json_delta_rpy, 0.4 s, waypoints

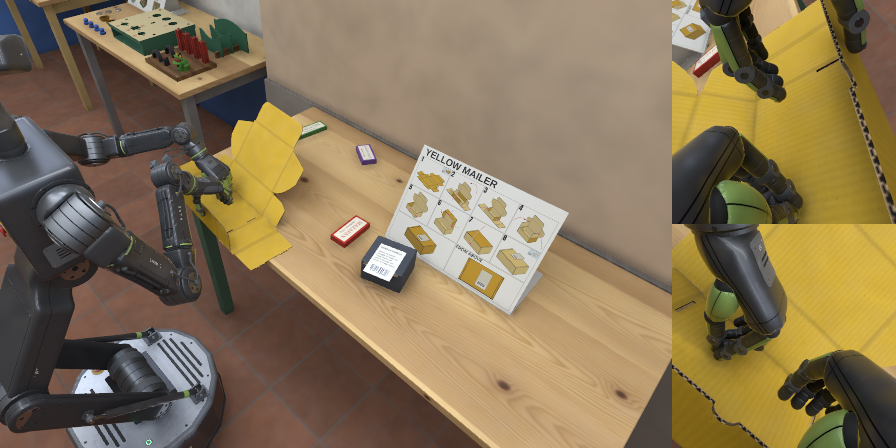R 417 -22 868, 6 -1 -100, 100 5 6, 62, tips 15 9 125, 21 85 126, 4 85 125, -13 86 122, -28 87 109. L 489 66 817, 2 -1 -100, -24 97 -1, 0, tips 13 -45 124, 21 -51 126, 4 -52 124, -12 -51 122, -27 -53 110. Base. Camera -73 -1050 1808, 51 51 -69, 71 -71 0

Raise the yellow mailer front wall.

{"right": {"position": {"x": -2.9, "y": -0.7, "z": -19.1}, "rotation": {"roll": -0.8, "pitch": 9.4, "yaw": -0.5}, "grip": 0.87, "thumb": {"thumb_x": -0.6, "thumb_y": -14.9, "thumb_z": -1.8}, "index": {"index_x": 0.0, "index_y": 9.8, "index_z": 0.1}, "middle": {"middle_x": 0.0, "middle_y": 9.7, "middle_z": 0.0}, "ring": {"ring_x": 0.0, "ring_y": 9.6, "ring_z": 0.0}, "little": {"little_x": 0.3, "little_y": 7.0, "little_z": -1.6}}, "left": {"position": {"x": -2.9, "y": 2.1, "z": -9.6}, "rotation": {"roll": 0.7, "pitch": 0.4, "yaw": -0.1}, "thumb": {"thumb_x": 3.7, "thumb_y": -13.7, "thumb_z": -5.7}, "index": {"index_x": -0.9, "index_y": 7.8, "index_z": -4.0}, "middle": {"middle_x": 0.2, "middle_y": 2.2, "middle_z": -0.6}, "ring": {"ring_x": 0.0, "ring_y": -0.8, "ring_z": -0.1}, "little": {"little_x": 0.1, "little_y": 0.0, "little_z": 0.0}}, "base": {"forward": 0.0, "left": -0.6, "turn_left": 0.0}}
